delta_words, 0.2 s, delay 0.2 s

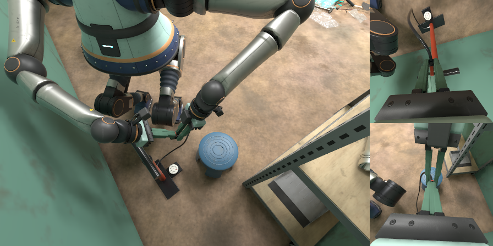R -67 562 246, 68 70 25, 35 -1 -94, 0. L -42 590 253, -47 87 -18, 35 -1 -94, 13. Camera 1117, -3 89 46, 100 3 0

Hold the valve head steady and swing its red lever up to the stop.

R right 10 down 2 away 4 tipaway 0 L left 2 tipaway 0 close 12
